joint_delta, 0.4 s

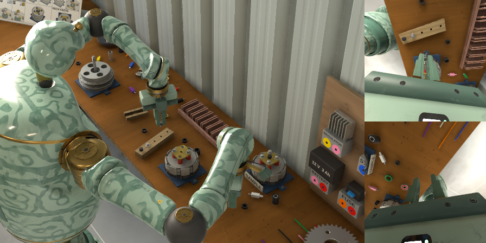R joints 107 82 -96 118 -124 111 44, 401 -403 151, -1 0 -100, -71 -71 0, 26. L joints 106 15 -98 103 125 -100 10, 429 8 135, 1 0 -100, 95 -31 1, 8. Torso joints 288. Base. Camera -287 -1234 1363, 41 64 -65, 82 -57 -4

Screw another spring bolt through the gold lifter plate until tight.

R501500500500500501499500 L594434433441563583946493
